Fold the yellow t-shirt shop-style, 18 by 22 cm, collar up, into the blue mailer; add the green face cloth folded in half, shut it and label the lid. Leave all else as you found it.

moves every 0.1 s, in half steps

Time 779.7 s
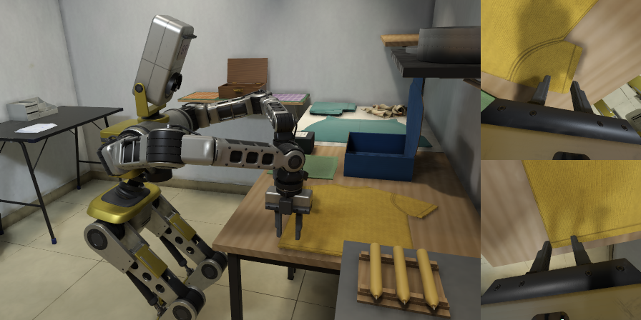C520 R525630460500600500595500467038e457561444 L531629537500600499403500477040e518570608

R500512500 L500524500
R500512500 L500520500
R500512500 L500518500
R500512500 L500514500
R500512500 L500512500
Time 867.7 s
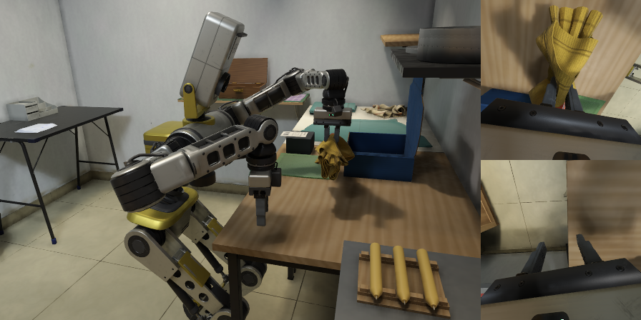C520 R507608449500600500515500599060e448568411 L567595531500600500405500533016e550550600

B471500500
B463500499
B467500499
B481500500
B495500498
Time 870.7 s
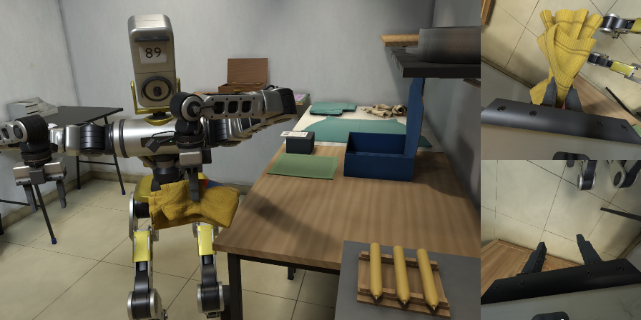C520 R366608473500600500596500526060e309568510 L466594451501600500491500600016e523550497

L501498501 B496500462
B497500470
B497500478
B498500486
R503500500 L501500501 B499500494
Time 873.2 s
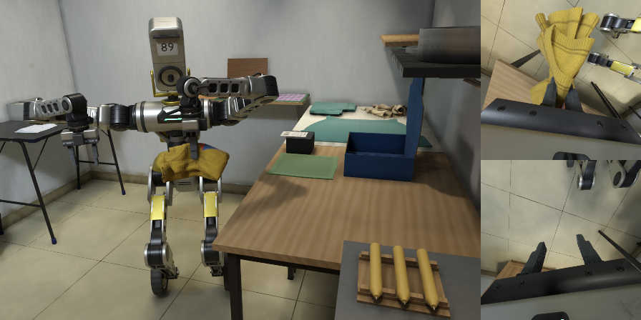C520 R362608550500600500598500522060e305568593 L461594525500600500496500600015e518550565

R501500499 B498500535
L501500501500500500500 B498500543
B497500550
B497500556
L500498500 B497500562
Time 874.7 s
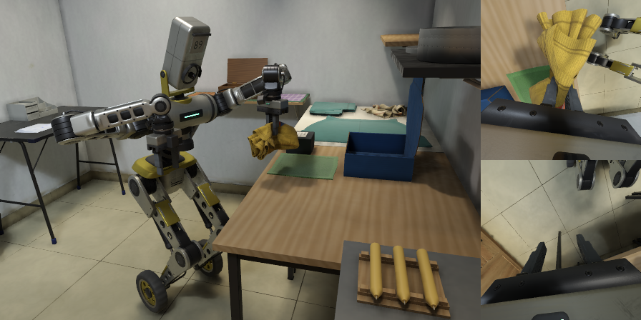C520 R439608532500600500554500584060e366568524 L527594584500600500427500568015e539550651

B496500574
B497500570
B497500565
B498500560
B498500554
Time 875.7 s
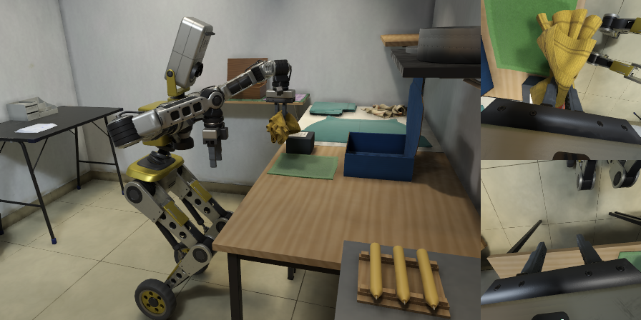C520 R475608546500600500519500598060e413568510 L538594626500600500407500536015e523550695

R499500499 L500500497 B500500507
B505500502
B517500500
B531500499
R503502500 B543500499
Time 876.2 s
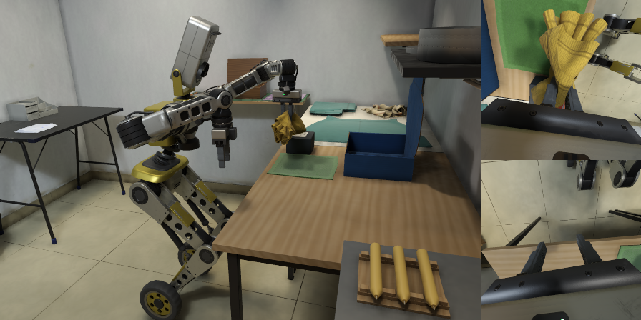C520 R484608543500600500519500598060e420568508 L546594623500600500407500536015e529550693

B552500499
B558500500
B561500500
B560500499
B555500499
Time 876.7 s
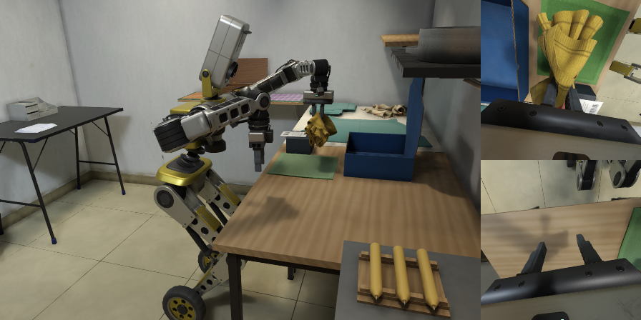C520 R514608531500600500519500598060e449568497 L576594611500600500407500536015e558550682

B547500500
B536500500
B524500500
L499498501
hold
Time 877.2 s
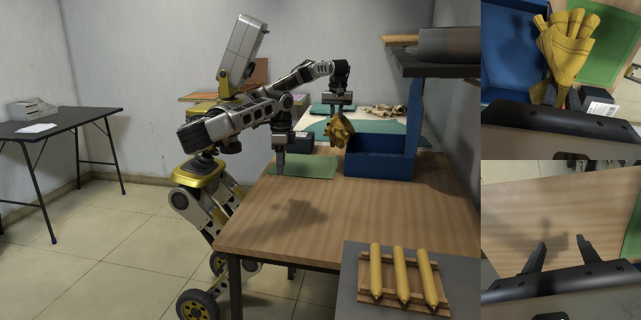C520 R527608526500600500519500598060e466568491 L590595606500600500407500536015e575550676

hold
hold
hold
hold
hold
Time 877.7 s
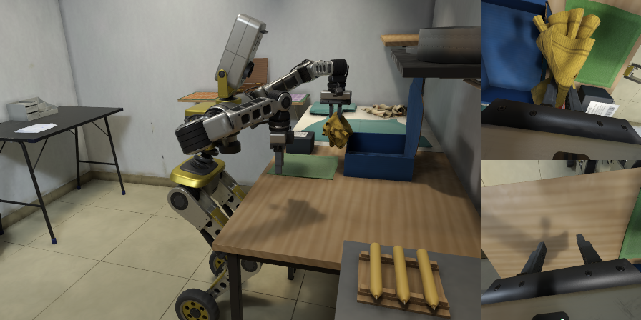C520 R526608526500600500519500598060e465568491 L589594607500600500407500536015e574550676

hold
hold
hold
hold
hold
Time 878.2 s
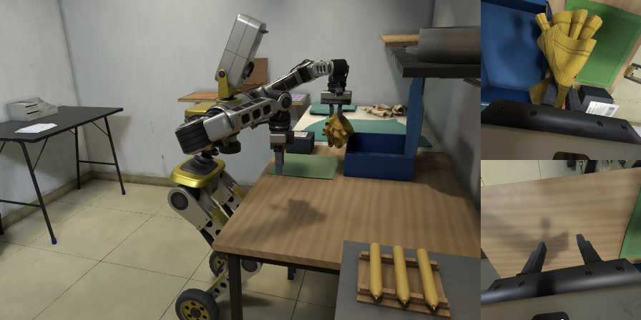C520 R526608526500600500519500598060e465568491 L589594607500600500407500536015e574550676

hold
hold
hold
hold
hold
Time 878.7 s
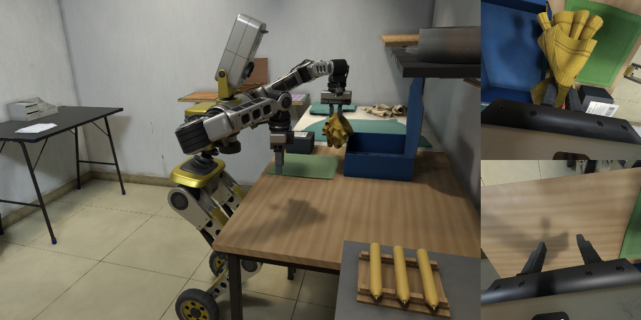C520 R526608526500600500519500598060e465568491 L589594607500600500407500536015e574550676

hold
hold
hold
hold
hold
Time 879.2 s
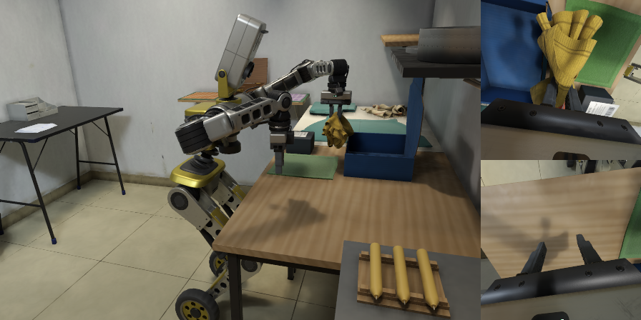C520 R526608526500600500519500598060e465568491 L589594607500600500407500536015e574550676

hold
hold
hold
hold
hold
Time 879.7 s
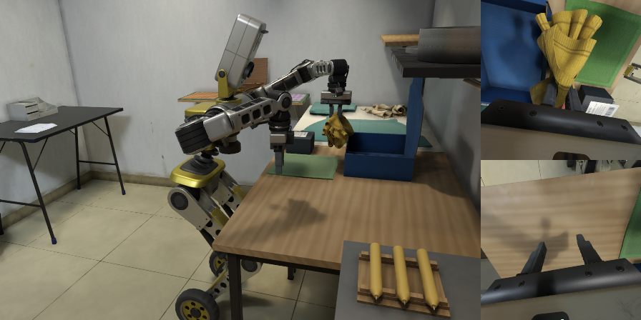C520 R526608526500600500519500598060e465568491 L589594607500600500407500536015e574550676

hold
hold
hold
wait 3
B506500502
B518500505
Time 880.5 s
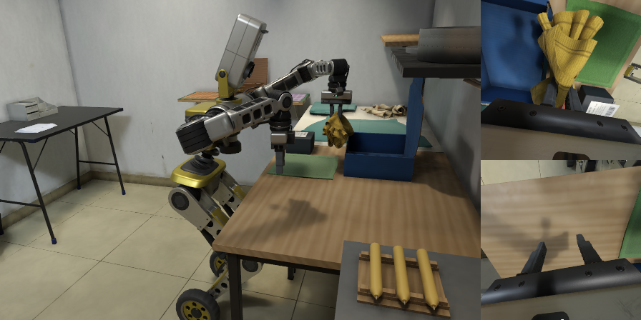C520 R528608526500600500519500598060e466568491 L590594607500600500407500536015e575550676

B530500509
B532500509
B522500506
hold
hold
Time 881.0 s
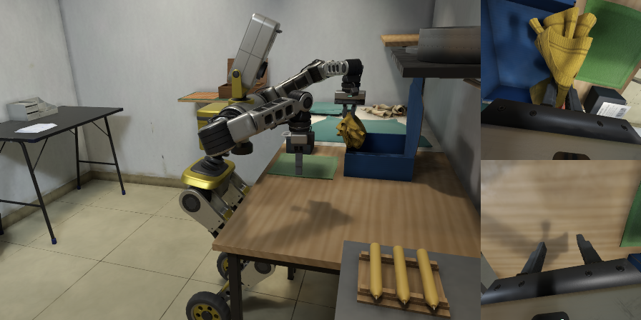C520 R541608523500600500516500599060e481568486 L602594605500600500406500533015e585550674

hold
hold
hold
hold
hold
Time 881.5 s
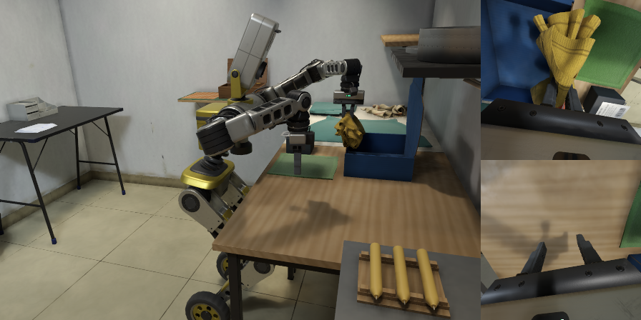C520 R540608523500600500517500599060e480568486 L601594605500600500406500534015e584550674

hold
hold
hold
hold
hold
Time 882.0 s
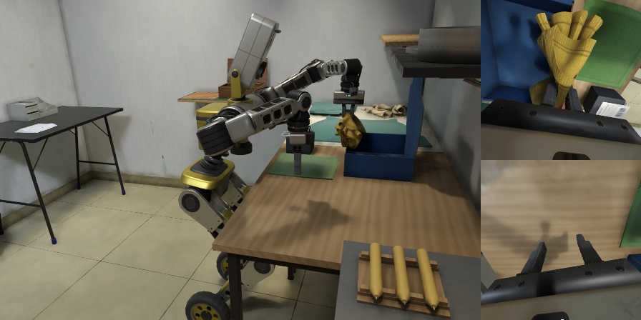C520 R540608523500600500517500599060e480568486 L601594605500600500406500534015e584550674

hold
hold
hold
hold
hold
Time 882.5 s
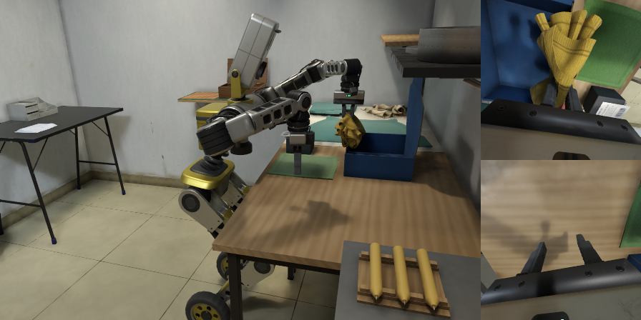C520 R540608523500600500517500599060e480568486 L601594605500600500406500534015e584550674

hold
hold
hold
hold
hold
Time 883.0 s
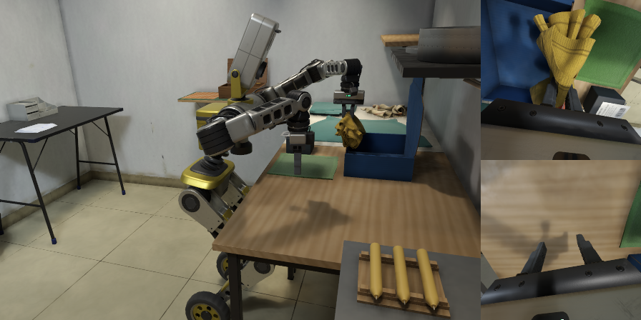C520 R540608523500600500517500599060e480568486 L601594605500600500406500534015e584550674

hold
hold
hold
hold
hold
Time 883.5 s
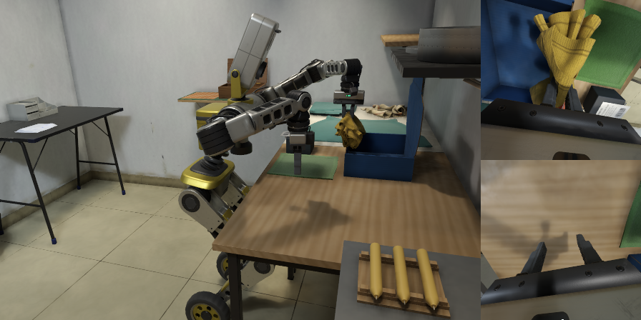C520 R540608523500600500517500599060e480568486 L601594605500600500406500534015e584550674

hold
hold
L523494499496498502500
L547488497490498505500
L555488497487498505500
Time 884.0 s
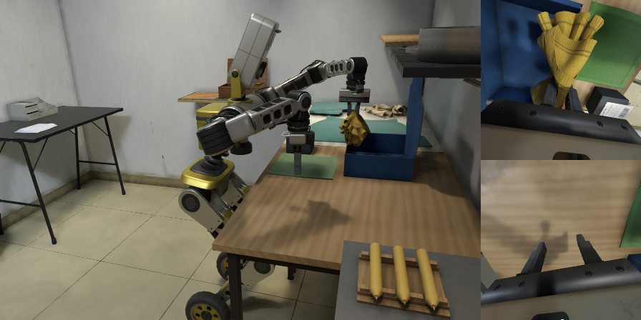C520 R540608523500600500517500599060e480568486 L608593605498600496406499533015e585551674

L552490497487498502500
L549492497487498502500
L547494497489498503500
L542496499489498503500
L540496499489498503500
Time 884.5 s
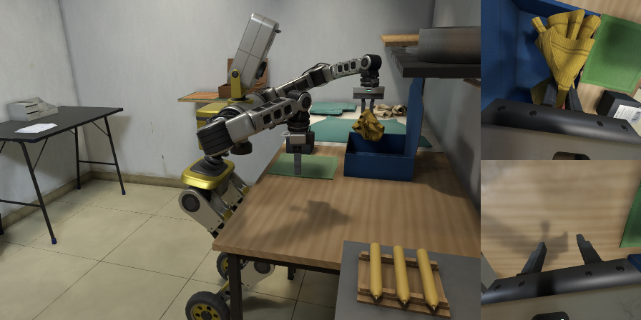C520 R540608523500600500517500599060e480568486 L620591604495599484405500532015e587555672

L535498500489498503500e503504494
L530498500489498503500
L526496502489498503500
L521498504487498505500
L516502504489498503500
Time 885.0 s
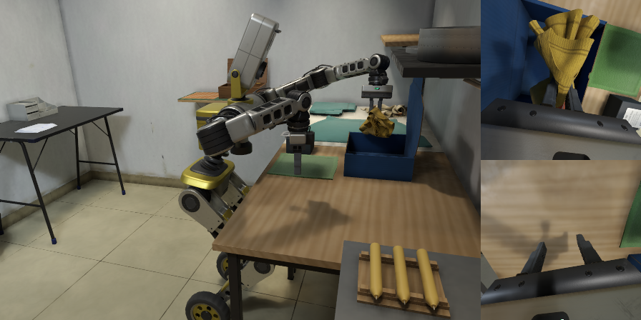C520 R540608523500600500517500599060e480568486 L628591605491596474405500531015e587557672

L514506505492498503500
L513510507492498503500
L511516505492500503500
L510522504492500503500
L510528504492498503500
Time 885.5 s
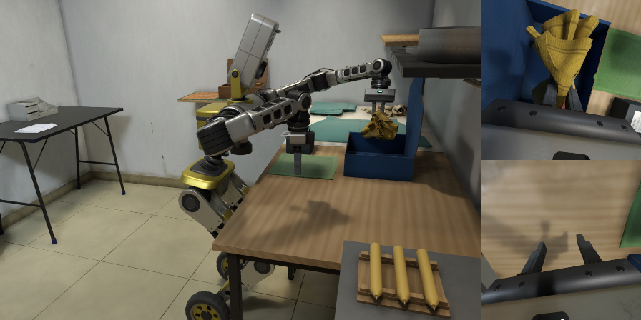C520 R540608523500600500517500599060e480568486 L631595606488593466405499531015e588561674

L509532505492498503500
L507534507490500502500
L506538505490500502500
L506542505492500503500
L506544505492500503500e502522516
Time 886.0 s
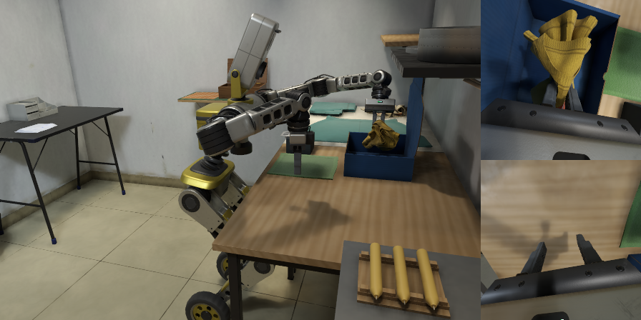C520 R540608523500600500517500599060e480568486 L633605607486590458405499531015e589569679

L504542504492498503500e501520517
L503526503
hold
L499498499500500500500
hold
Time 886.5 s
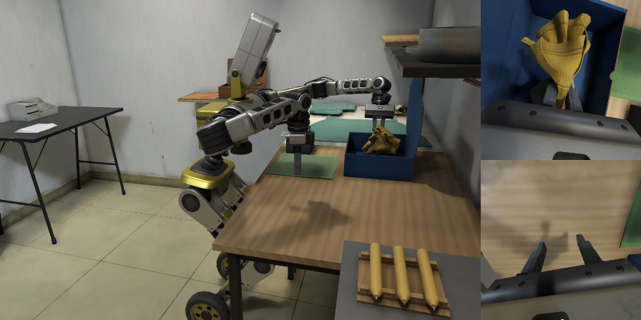C520 R540608523500600500517500599060e480568486 L633610608485588456405499531015e589571681

L500500500
hold
L500500500
hold
hold
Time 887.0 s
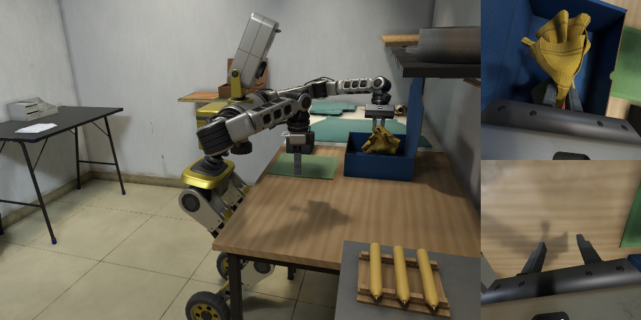C520 R540608523500600500517500599060e480568486 L633610608485588456405499531015e589571681

hold
hold
hold
hold
hold
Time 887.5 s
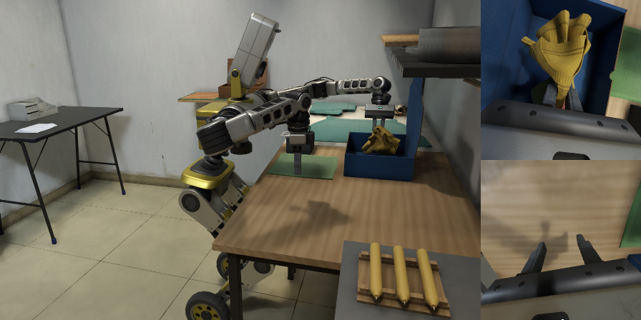C520 R540608523500600500517500599060e480568486 L633610608485588456405499531015e589571681

hold
hold
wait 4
L500508500499500501500
L500516500496500502500
L499520499496498502500
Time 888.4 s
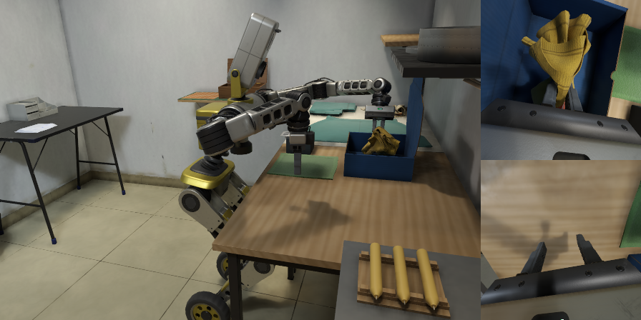C520 R540608523500600500517500599060e480568486 L633612608484588455405499531015e590573682

L500518497496498502500
L500518497496500502500
L500516497496500502500
L500516497
L498516496
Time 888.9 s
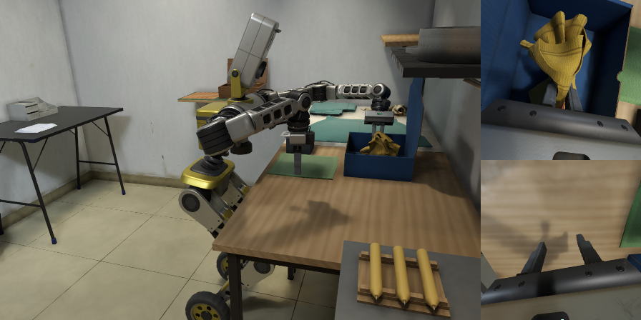C520 R540608523500600500517500599060e480568486 L633617607483586452405499531015e590576683

L498516496
L497514494
L497516492
L497516489
L495514487
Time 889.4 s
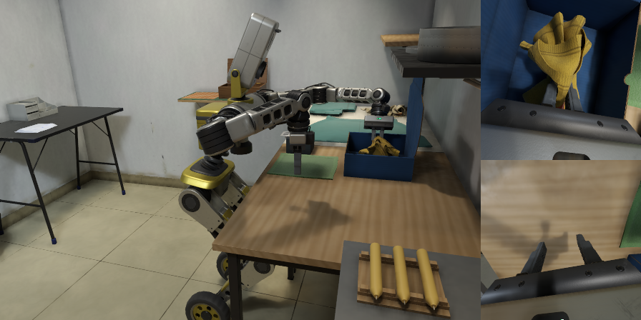C520 R540608523500600500517500599060e480568486 L632621605483586452405499531015e590578682

L495514487
L495514485
L497514483
L495512482e501498490
L495512485
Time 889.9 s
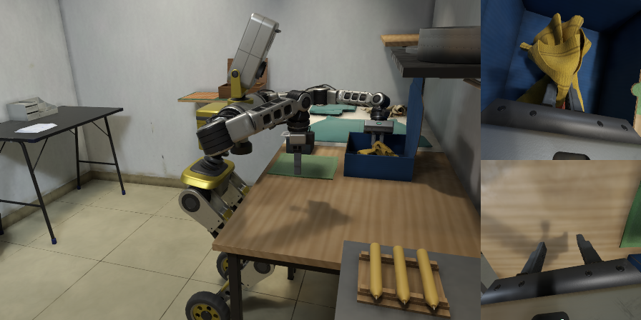C520 R540608523500600500517500599060e480568486 L631625601483586452405499531015e590579680

L497504492
L497500497
hold
hold
hold
hold
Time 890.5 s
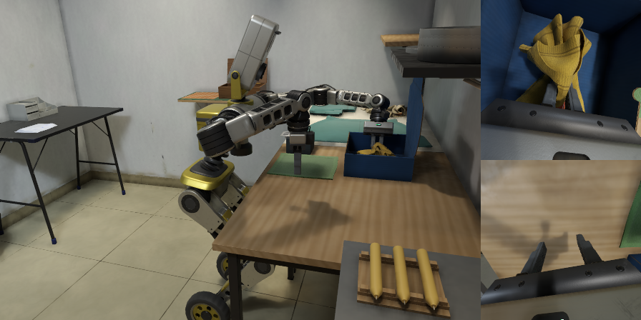C520 R540608523500600500517500599060e480569487 L630625600483586452405499531015e590579679

R526496510503508500493
R554492521503514500486
R566490526503516500500
R563490526503516500492
R562490525504518498500
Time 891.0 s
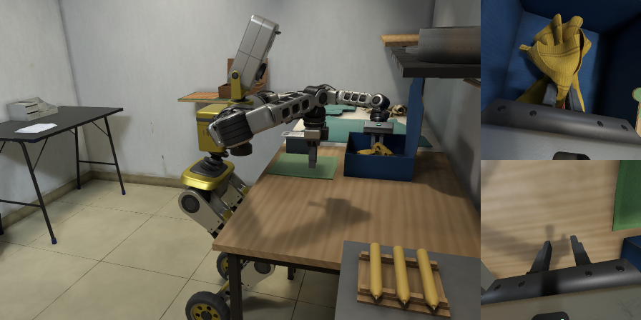C520 R555606529500600502529498596038e493563489 L630625600483586452405499531015e590579679

R564490525504518498493
R564490525503516500500e555474524
R564490525503516500492
R563488523504516498500
R563490523504516498492
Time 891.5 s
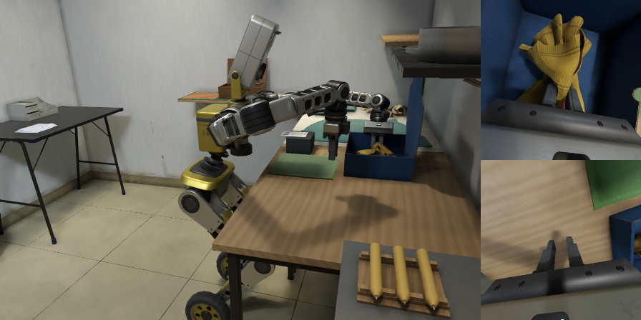C520 R572603535501600506544494590015e508558495 L630625600483586452405499531015e590579679

R564490525504518498500
R563490526504518498494
R562490525503516500500
R563490523503516500493
R564490525504516498500
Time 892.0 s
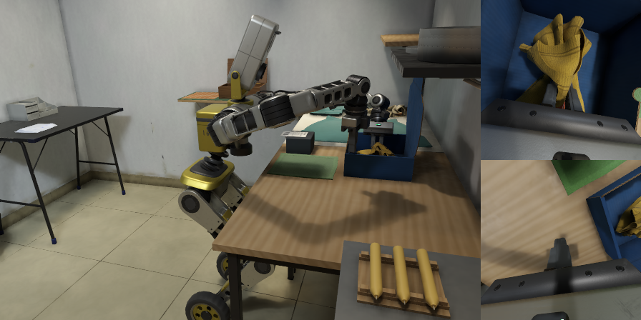C520 R590600542502600509558491581000e523556505 L630625600483586452405499531015e590579679

R559490522503516497500
R536494514501510499500
hold
hold
hold
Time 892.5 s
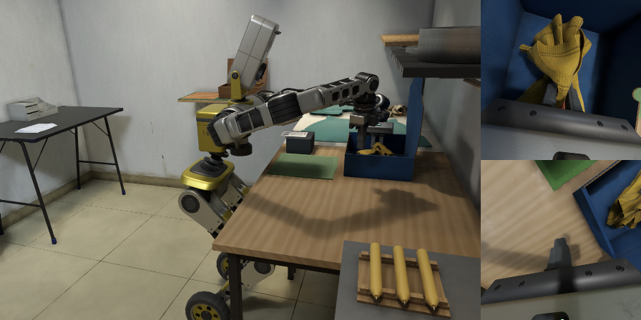C520 R596599545503599510563490577000e529555510 L630625600483586452405499531015e590579679

R510500507504514501500 L500494503
R522500515509526503500 L500486506
R526500519509532503500e515496519 L502482507
R523500519509532503500 L502482507
R523498519510532504500 L502482507
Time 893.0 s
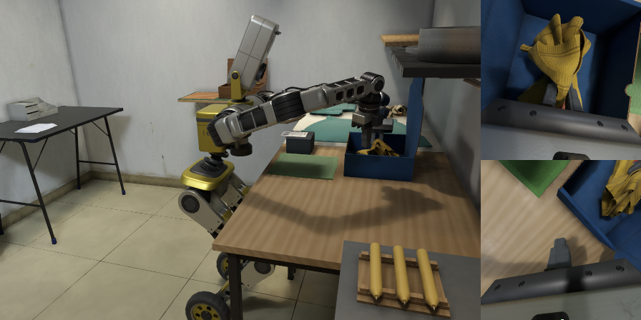C520 R602599549504599516580487558000e532555514 L630622601483586452405499531015e590578680

R526500519510532504500 L500484506
R525500520510530504500 L500488506
R525500520510530504500 L500490506
R525500520509532503500 L500490503
R525500520509532503500 L500492503
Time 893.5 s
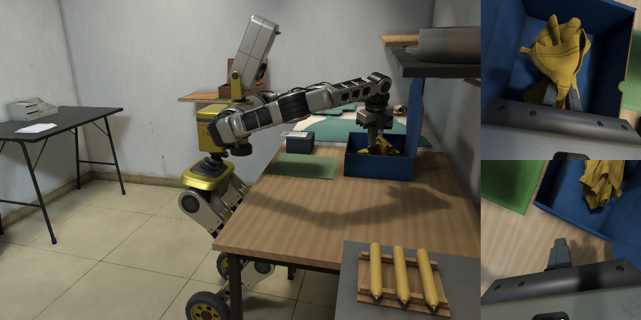C520 R609599554507597524594486531000e537556519 L630619602483586452405499531015e590577681

R526500522510532501500 L499494501
R526500522511532502500
R525502523511530505500 L500498500
R525506523513528507500
R523512525513528507500
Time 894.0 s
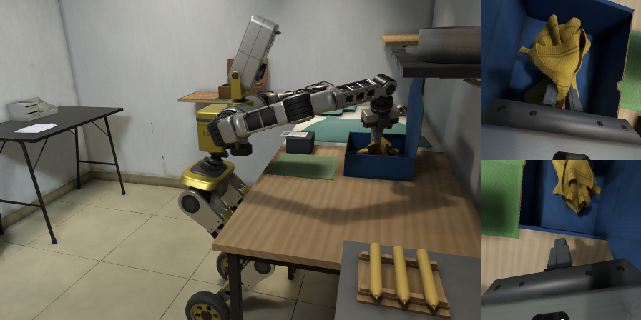C520 R616600560510594532599489501000e541558523 L630618603483586452405499531015e590576681

R523514525513528507500
R526518525513528507500
R526522525513528507500
R526524527513528507500
R523524525513528507500
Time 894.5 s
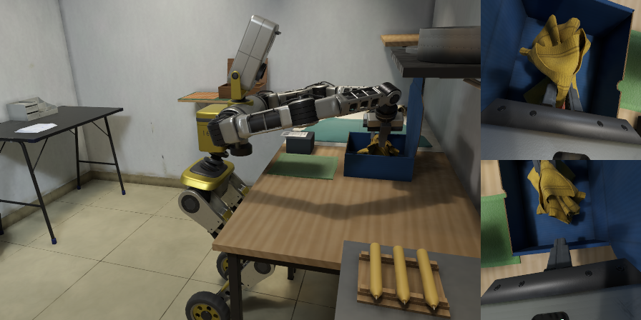C520 R623606567513591540596497474000e545563528 L630618603483586452405499531015e590576681

R515514516507518504500
R504504504
R500500500500500500500
hold
R500502500500498500514
R503512503
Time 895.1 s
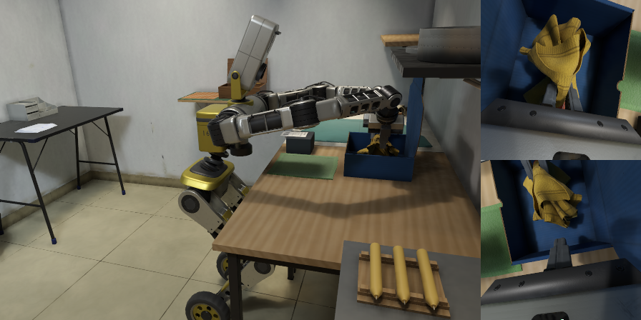C520 R624607569514590541595499469012e546565529 L630618603483586452405499531015e590576681

R507524504500500500517
R509530505
R507530507500500500514
R507526507
R507526507500500500514
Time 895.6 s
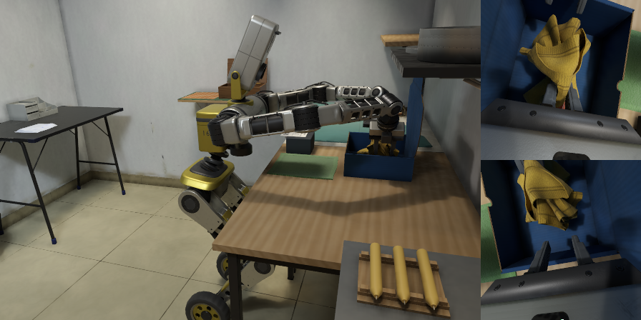C520 R626614570514590541595499469043e548569531 L630618603483586452405499531015e590576681

R505526510
R506524511
R505520513
R505520513
R505520513
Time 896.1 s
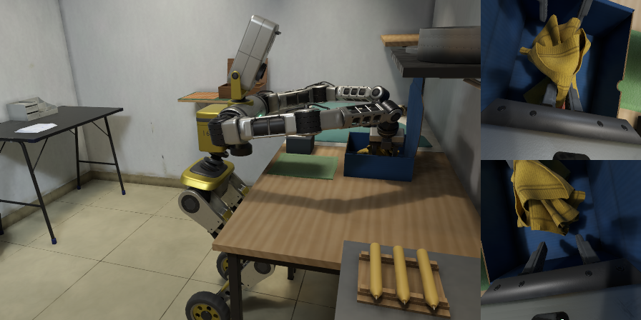C520 R627620573514590541595499469057e549572533 L630618603483586452405499531015e590576681

R505520515e503502511
R506518517
R506516517
R506516517
R505514515
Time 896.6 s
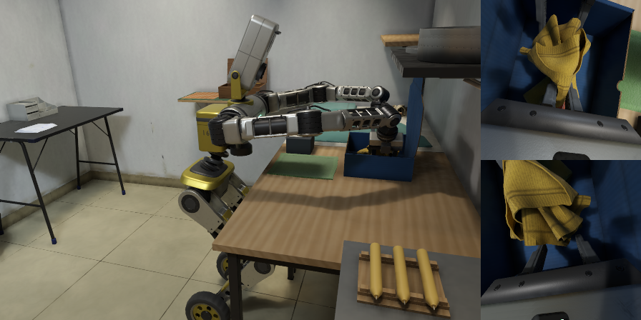C520 R629625578514590541595499469057e551574537 L630618603483586452405499531015e590576681

R503506511
R502502504
hold
hold
R500500500500500500490
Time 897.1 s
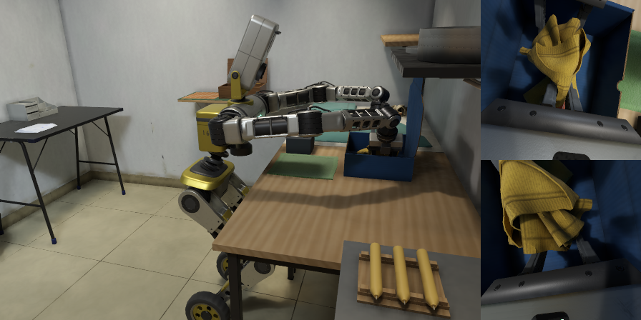C520 R629626579514590541595499469055e552574538 L630618603483586452405499531015e590576681

hold
R499500501
hold
R499498499500500500491
hold
